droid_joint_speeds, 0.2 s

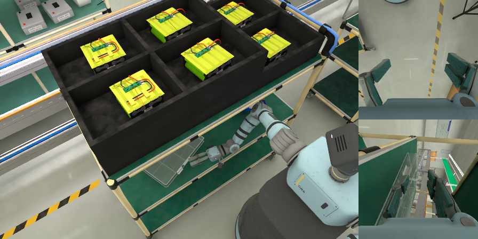R joints -48 51 98 -98 -38 -121, 305 -488 698, 96 -23 -18, 19 3 98, 44. L joints 62 0 39 0 -101 0, 552 212 734, 0 0 -100, 0 100 0, 120. Torso joints 190. Camera 645 41 2032, -27 -50 -82, -84 54 -6

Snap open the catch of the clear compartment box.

[0.00, 0.00, 0.00, 0.00, 0.00, 0.01, 0.63, 0.00, 0.00, 0.00, 0.00, 0.00, 0.00, 0.00, 0.000]
